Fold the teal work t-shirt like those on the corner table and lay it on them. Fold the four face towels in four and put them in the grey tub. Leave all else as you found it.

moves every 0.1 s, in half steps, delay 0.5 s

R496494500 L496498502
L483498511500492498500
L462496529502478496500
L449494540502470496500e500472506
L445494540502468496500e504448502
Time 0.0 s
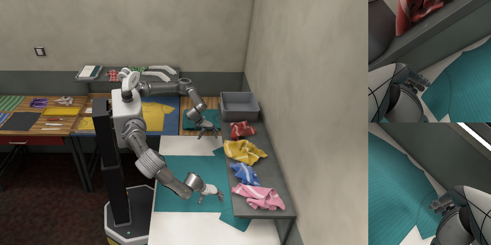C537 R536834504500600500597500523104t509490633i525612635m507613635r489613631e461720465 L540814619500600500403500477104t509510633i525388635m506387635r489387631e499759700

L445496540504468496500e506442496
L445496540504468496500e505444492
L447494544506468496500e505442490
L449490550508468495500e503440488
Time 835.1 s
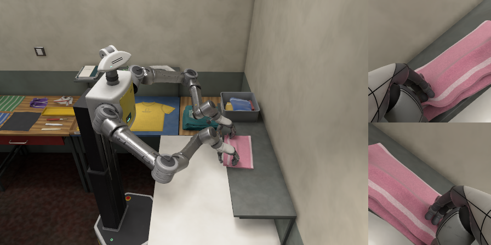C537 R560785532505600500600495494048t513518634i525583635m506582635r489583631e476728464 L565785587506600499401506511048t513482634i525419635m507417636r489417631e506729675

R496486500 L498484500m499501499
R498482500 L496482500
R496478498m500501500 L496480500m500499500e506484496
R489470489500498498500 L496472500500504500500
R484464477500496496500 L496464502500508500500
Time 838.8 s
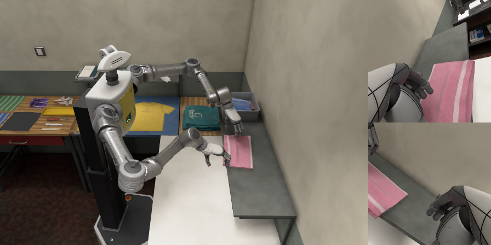C537 R541756500517599500599483500069t512508634i525594635m507594635r489594631e446708435 L570765572502600497447504585065t512490634i525409635m507409635r489408631e511707673

R482488475500500498500 L507508479502530500500
R482490475500500498500 L505508482500530500500
R482490475500500498500 L507506481500530500500
R482488477500500498500 L507508481502530500500
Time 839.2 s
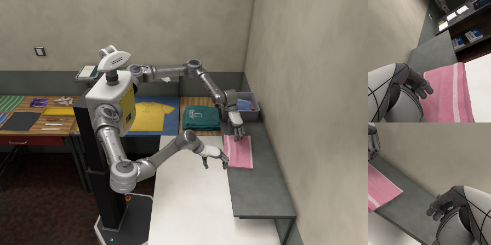C537 R538754494518598500598482500069t512508634i525594635m507594635r489594631e439704432 L573768568501600497467503594065t512490634i525409635m507409635r489408631e513707666

R485490481 L503516486502522500500
R489492485 L499522492500514500500
R491494489 L500524496500510500500
R491494489 L502524498500510500500
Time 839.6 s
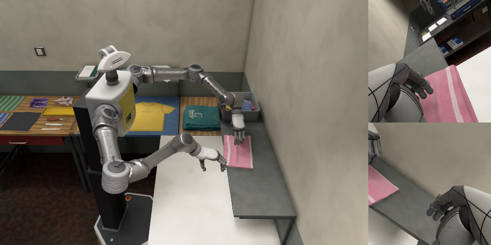C537 R534752488520598500598480500069t512508634i525594635m507594635r489594631e432702430 L574770563500600497490503599065t512490634i525409635m507409635r489408631e515710657

R491494489 L502524498500510498500e503512462
R491494489 L500524496500510498500
R491494493 L498512498500506500500
hold
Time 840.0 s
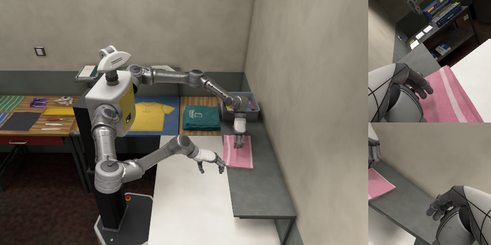C537 R532750484520598500598480499069t512508634i525594635m507594635r489594631e427699428 L575774560500600498505502600065t512490634i525409635m507409635r489408631e517714647

hold
L496498504
R498498504
hold
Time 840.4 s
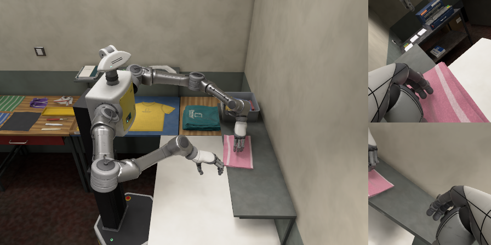C537 R530750481520598500598480499069t512508634i525594635m507594635r489594631e423697427 L576779558500600498513502599065t512490634i525409635m507409635r489408631e517717641

R498498504 L496498504
hold
R498498504
hold
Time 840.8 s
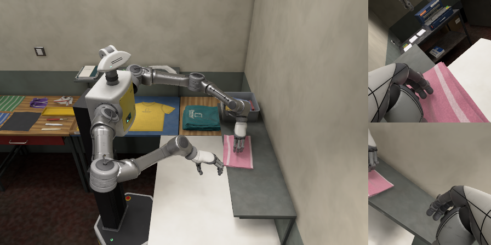C537 R530750481520598500598480500069t512508634i525594635m507594635r489594631e423697427 L576779558499600498513502599065t512490634i525409635m507409635r489408631e517717641

hold
L496502504
L496508504
L496510502
L498510502
L498508502
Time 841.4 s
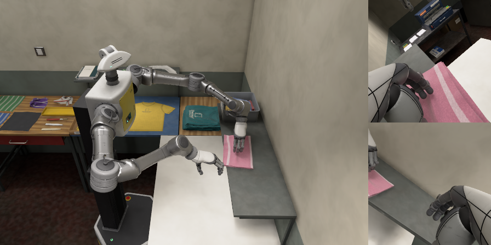C537 R530750481520598500598480500069t512508634i525594635m507594635r489594631e423697427 L576780559499600498513502599065t512490634i525409635m507409635r489408631e517717641

L496508504
L496508504
L496510502
L496508502
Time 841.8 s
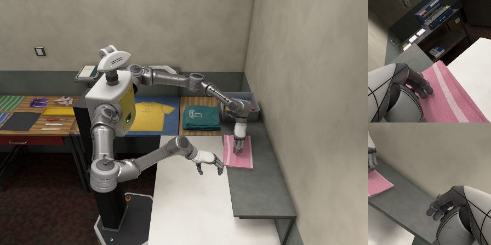C537 R530750481520598500598480500069t512508634i525594635m507594635r489594631e423697427 L576781559499600498513502599065t512490634i525409635m507409635r489408631e517718641

L496508502
hold
hold
Lm500499500
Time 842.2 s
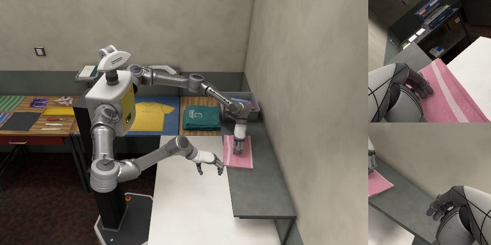C537 R530750481520598500598480500069t512508634i525594635m507594635r489594631e423697427 L576784559499600498513502599065t512490634i525409635m507409635r489408631e516720640

hold
Lt501497500i500502500m500501500r500502500
Lt501494500i500505500m500505500r500505500
Lr500505500
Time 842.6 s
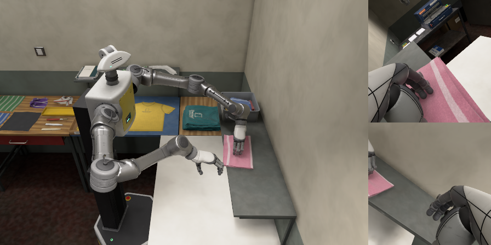C537 R530750481520598500598480500069t512508634i525594635m507594635r489594631e423697427 L576785559500600498513502599065t512490634i525409635m507409635r489408631e516721640

Lt501495500i500505500m500505500r500505500
Lt501495500i500505500m500505500r500505500
Li500505500r500505500
Lt501496500i500505500m500505500r500505500
Lt501496500i500505500m500505500r500505500
Lt501496500i500505500r500505500
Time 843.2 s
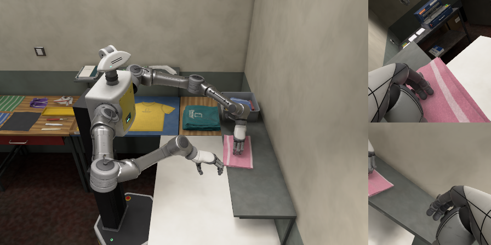C537 R530750481520598500598480500069t512508634i525594635m507594635r489594631e423697427 L576785559500600498513502599059t512487634i525412635m507412635r489412631e516721640

Lt501496500i500505500m500504500r500505500
Lt501495500i500505500m500504500r500505500
Li500505500m500504500r500505500
Lt501495500i500505500m500504500r500505500
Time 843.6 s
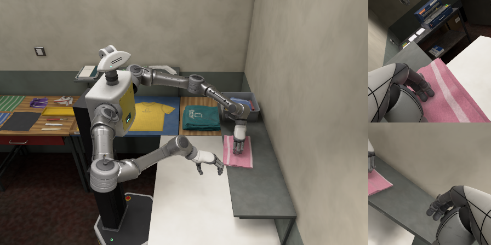C537 R530750481520598500598480500069t512508634i525594635m507594635r489594631e423697427 L576785559500600498513502599051t513484634i525417635m507417635r489418631e516721640

Li500505500m500504500r500505500
Lt501495501i500506500m500504501r500505500
Li500506500m500504501r500505500
Lt501494500i500506500m500504500r500505500
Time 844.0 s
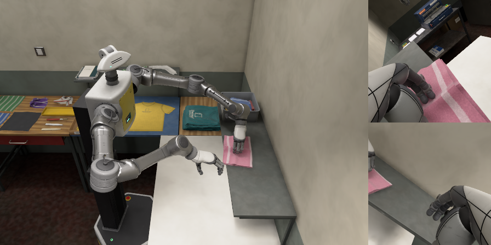C537 R530750481520598500598480500069t512508634i525594635m507594635r489594631e423697427 L576785559500600498513502599043t513481634i525422635m507422635r489425631e516721640

Lt501492500i500506500m500505500r500505500
Lt501492499i500507499m500505500r500505500
Lt501492499i500507499m500505500r500505500
Lt501493500i500506500m500505500r500506500
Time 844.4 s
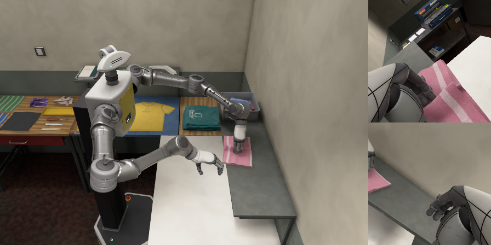C537 R530750481520598500598480500069t512508634i525594635m507594635r489594631e423697427 L576785559500600498513502599035t514478634i525428636m507427635r489431631e516721640

Lt501494500i500505500m500505500r500506500
Lt501493500i499506500m500505500r500506500
Lt501496499i499507499m500505500r500506499
Li499507499m500506500r500505499
